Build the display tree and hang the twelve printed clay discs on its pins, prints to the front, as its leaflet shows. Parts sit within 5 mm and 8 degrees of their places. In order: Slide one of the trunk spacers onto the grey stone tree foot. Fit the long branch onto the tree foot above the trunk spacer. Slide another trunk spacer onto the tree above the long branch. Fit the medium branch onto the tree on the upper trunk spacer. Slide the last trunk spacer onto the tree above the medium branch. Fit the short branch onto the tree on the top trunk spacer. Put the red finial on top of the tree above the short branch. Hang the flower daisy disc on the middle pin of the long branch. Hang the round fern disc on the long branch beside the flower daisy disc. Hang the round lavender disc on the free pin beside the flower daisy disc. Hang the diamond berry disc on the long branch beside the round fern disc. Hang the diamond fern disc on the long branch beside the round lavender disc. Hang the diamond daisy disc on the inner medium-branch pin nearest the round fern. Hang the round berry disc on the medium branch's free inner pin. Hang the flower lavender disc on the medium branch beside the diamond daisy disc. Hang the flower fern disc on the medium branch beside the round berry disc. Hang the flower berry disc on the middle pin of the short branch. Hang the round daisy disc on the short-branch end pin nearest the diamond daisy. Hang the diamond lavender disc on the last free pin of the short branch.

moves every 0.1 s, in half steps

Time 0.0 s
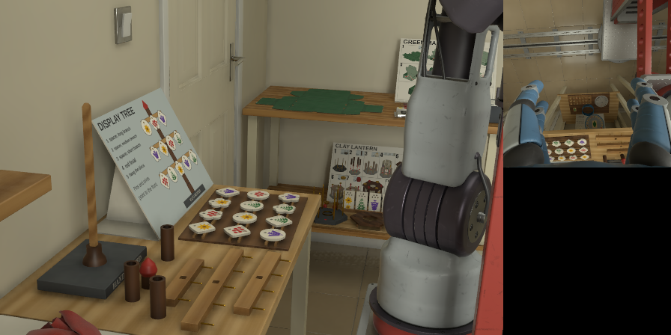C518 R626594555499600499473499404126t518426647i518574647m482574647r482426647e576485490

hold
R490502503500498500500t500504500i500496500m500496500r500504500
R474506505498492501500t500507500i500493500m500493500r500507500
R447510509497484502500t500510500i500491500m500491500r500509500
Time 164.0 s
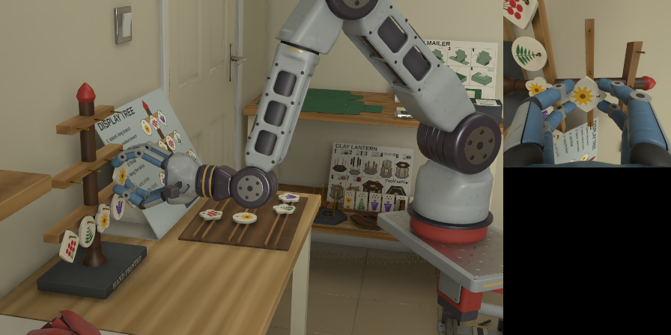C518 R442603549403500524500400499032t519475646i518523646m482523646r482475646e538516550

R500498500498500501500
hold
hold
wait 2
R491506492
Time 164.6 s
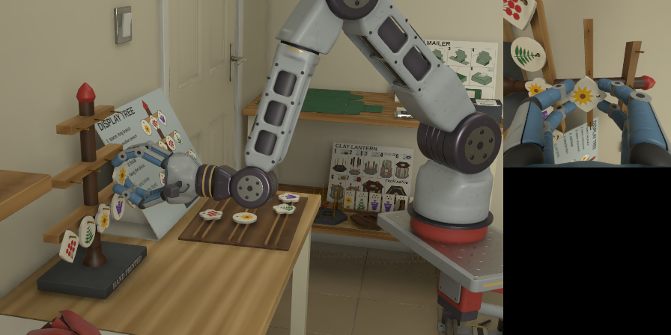C518 R442603549403500524500400500032t519475646i518523646m482523646r482475646e538516550

R483512480
R475516473
R472512476499500498500
R473508487
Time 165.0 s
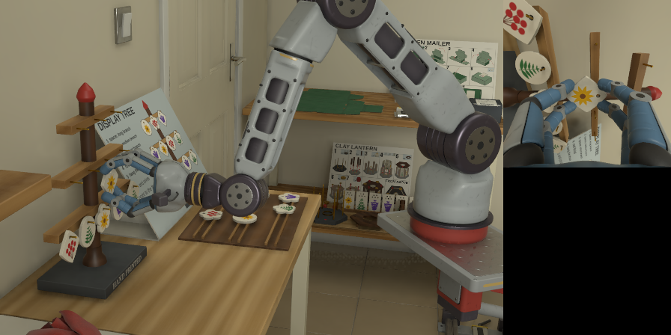C518 R437605544403501524500400501032t519475646i518523646m482523646r482475646e536520547

R477504499
R479500505
R479500505
R478500504
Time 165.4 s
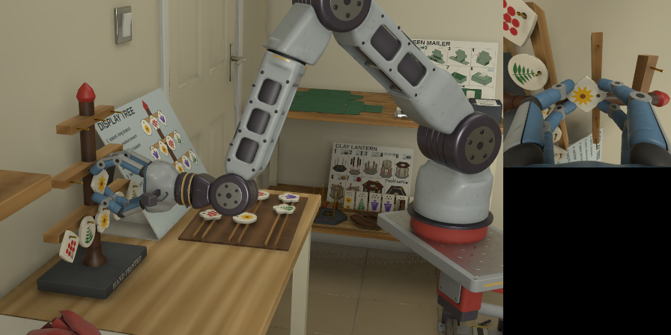C518 R433606545403501524499400501032t519475646i518523646m482523646r482475646e534521548

R481500504
R488500504t500507498m500491498r500513496
hold
hold
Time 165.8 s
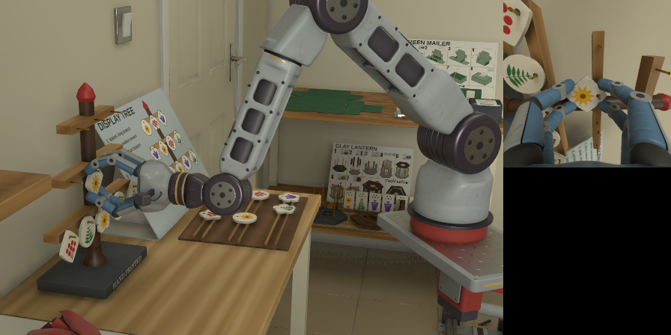C518 R431606545403501524499400501032t519475646i518523646m482523646r482475646e533522549

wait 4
Rt500503500i500494499m500495499r500506499
Rt500499500i500499500m500499500r500501500
Ri500501500m500501500r500499500
hold
Rt500499500i500501500m500501500r500500499
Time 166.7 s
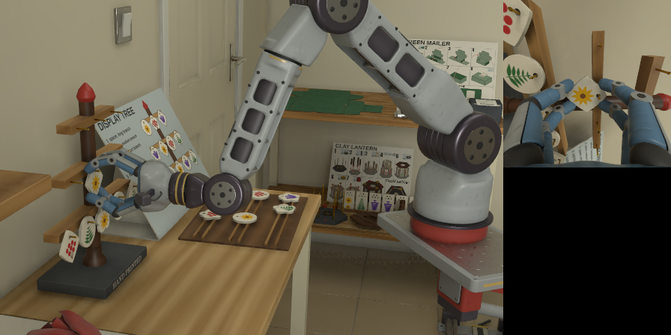C518 R431606545403501524499400501036t519473646i518525646m482525646r482473646e533522549

Ri500501500m500501500r500499500
Rt500495500i500505500m500505500r500495500
Rt500493500i500508500m500508500r500493501
Ri500506500m500506500
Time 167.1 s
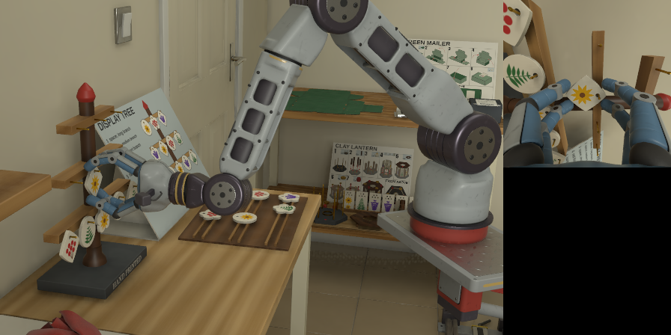C518 R431606545403501524499400501048t519467646i518531646m482531646r482468646e533522549

Rt499499500r500498500
R510500497
R528500491
R549502499502500496500t500496500i500505500m500505500r500496500
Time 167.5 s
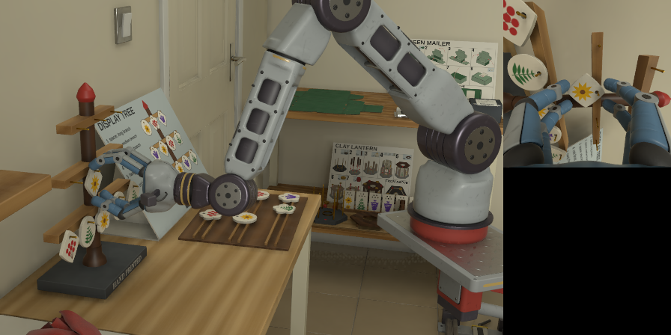C518 R434606544403501524499400501049t518467646i518533646m482533646r482467646e534521548

R566506516505498486500t500493500i500507500m500507500r500493500
R573508541506496478500
R570512565505496469500m500504500
R563516582504498465500
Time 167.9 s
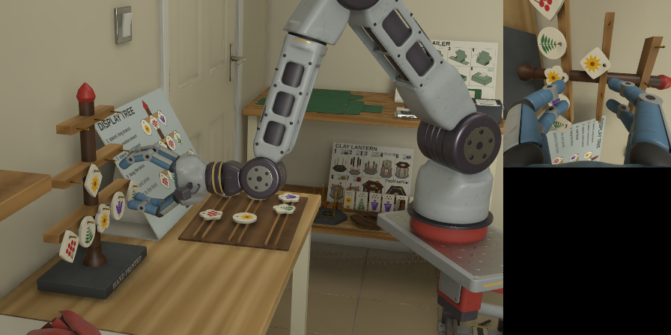C518 R448608554404516522482402497062t518461646i518539646m482539646r482461646e541512553

R559514590501498462500
R553518592499498461500
R551518596499500461500
R550522598499500461500
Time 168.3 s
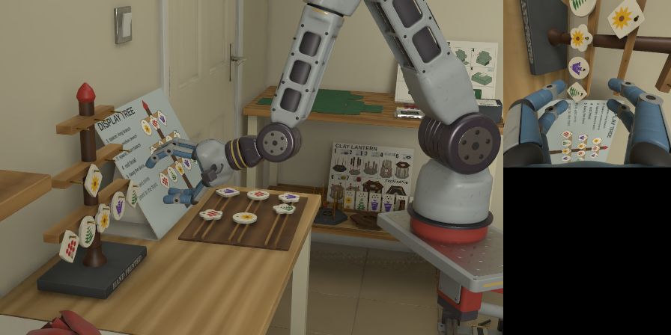C518 R460613572411541521457410497063t518460646i518539646m482540646r482461646e551501567

R551520599498502464500
R550522598497502465500
R550522598497504465500
R548522599497504465500
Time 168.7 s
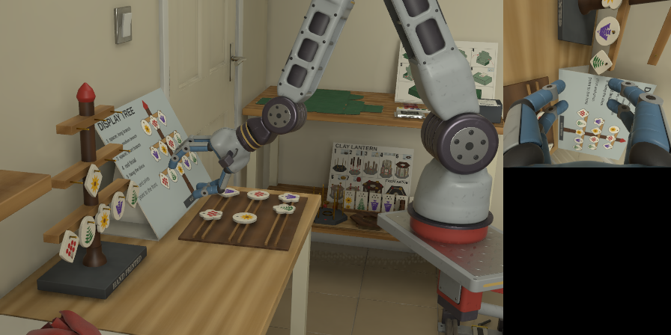C518 R470618592424562520437422499063t518460646i518539646m482540646r482461646e560495579

R548522599494504465500
R550524598494504465500
R551524599494504465500
R550524598495504466500
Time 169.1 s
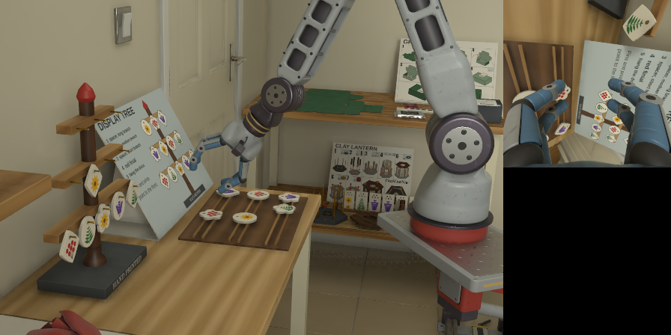C518 R481623612441579519420440504063t518460646i518539646m482540646r482461646e566493589

R551522599494502465500
R550524598492502466500
R550526598491502467500
R550530598491502467500
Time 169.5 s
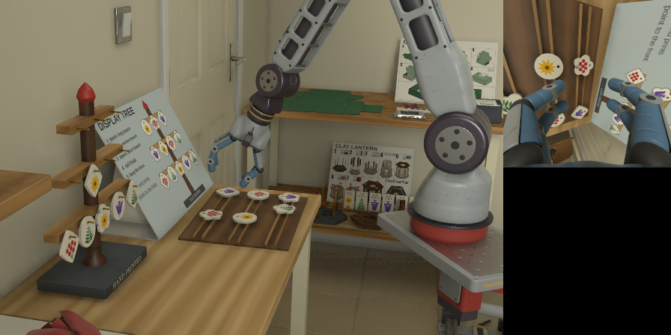C518 R491628631461591514409460508063t518460646i518539646m482540646r482461646e567494598

R552530601491500464500
R551532599491500462500
R548532599490498463500
R545538594489498466500
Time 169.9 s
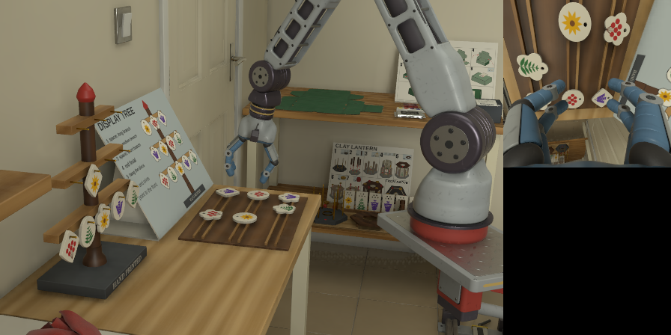C518 R502634650485599506402484509063t518460646i518539646m482540646r482461646e563498611

R540546585490502470500
R532550566492504476500
R519546543494504485500
R509534523497502492500
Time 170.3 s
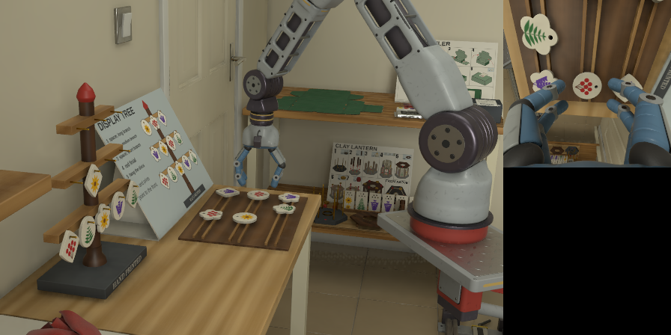C518 R508644662499600500401499511063t518460646i518539646m482540646r482461646e556507623

R503518508
hold
R499500498
hold
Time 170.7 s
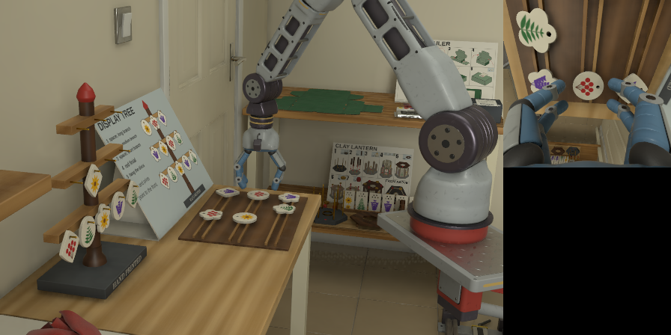C518 R508645662500600500401500511063t518460646i518539646m482540646r482461646e555509625

hold
R497514500499502498500t500501500i500499500m500499500r500501500
R497528500t500504500i500493500m500493500r500507500
R497536500500504500500t500501500i500499500m500499500r500501500
R499532498498504501500t500503500i500497500m500497500r500503500
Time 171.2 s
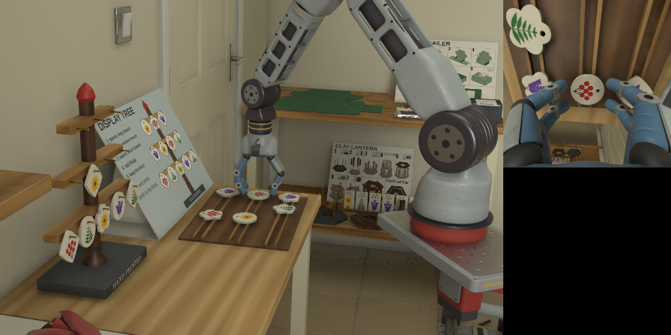C518 R508649662501600500401501513057t518463646i518536646m482536646r482464646e552511626

R499522498t500506500i500495500m500495500r500505500
Rt500509500i500495500m500495500r500505500
Rt500504500i500495500m500495500r500505500
Rt500504500i500495500m500495500r500504500
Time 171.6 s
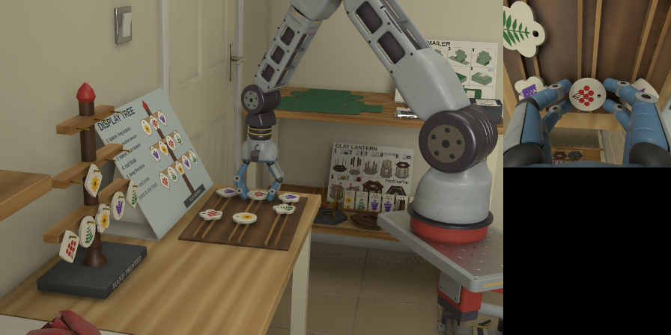C518 R508652662500600499401500514046t518470646i518532646m482532646r482468646e551513628

Rt500499500i500495500m500495500r500504500
Rt500501500i500498500m500498500r500502500
Rt500505499i500494498m500493498r500507498
Rt500509498i500489497m500489497r500513497
Rt500510498i500488497m500487497r500514497
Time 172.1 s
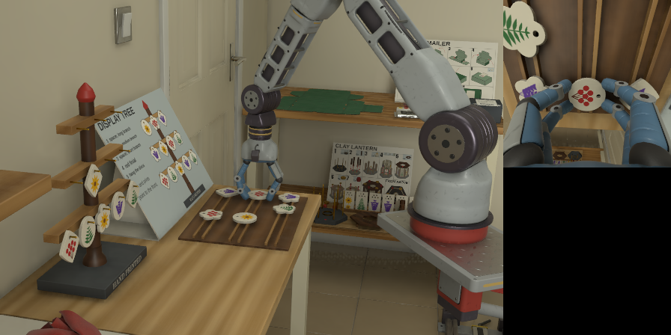C518 R508652662500600499401500514043t518470646i518529646m482530646r482470646e551513628

R500490500
R499472498501500502500t500508498i500488497
R492452486505500506500
R481438464511498514500
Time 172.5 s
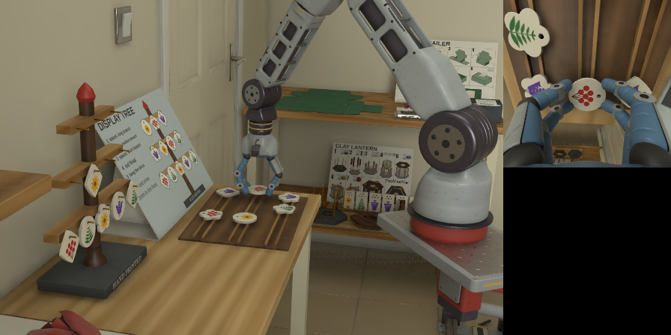C518 R507647661498600500401498514042t519471646i518529646m482530646r482471646e553509625

R472436446514500522500
R467442435515502531500
R463452430515504534500
R463458426515504537500
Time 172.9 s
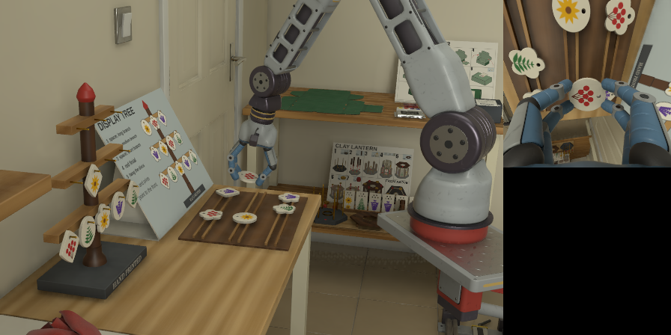C518 R500635649480597511403478514042t519471646i518529646m482530646r482471646e562499611

R460462423512502536500
R461462420512502536500
R458464417512500536500
R457466412510500537500
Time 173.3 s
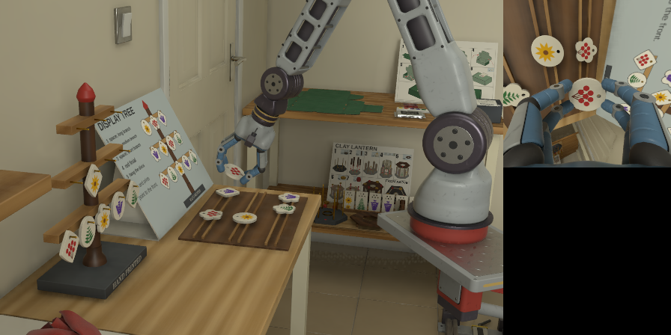C518 R492628634456588520412454512042t519471646i518529646m482530646r482471646e567494600

R454466407510500537500
R454466404509498538500
R455468406509496538500
R457470408507494540500
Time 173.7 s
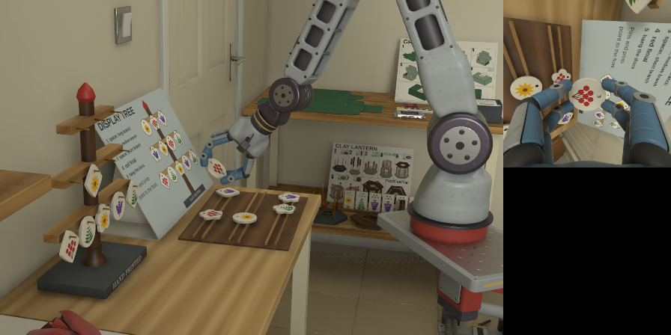C518 R482621616435572525427432507042t519471646i518529646m482530646r482471646e567492590

R457470408506494538500
R457470408504494539500
R453470410504496539500
R455472412504496539500
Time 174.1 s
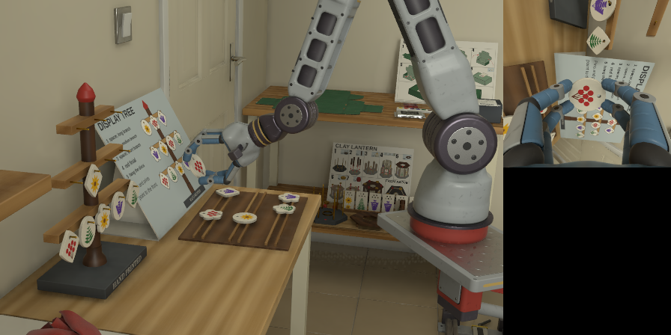C518 R473614597418551526448415502042t519471646i518529646m482529646r482471646e561495582

R454472414503496538500
R452474418501496539500
R450476422501496539500
R448478426503496540500
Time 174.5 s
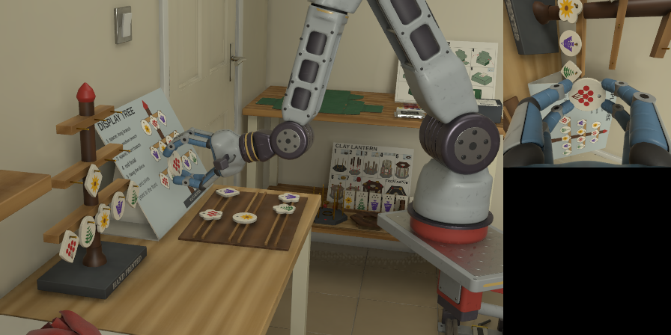C518 R463608581407527524472404500042t519471646i518529646m482529646r482471646e551501571

R446480430501498539500
R441484434499498536500
R444488447499498528500
R451496467499500518500
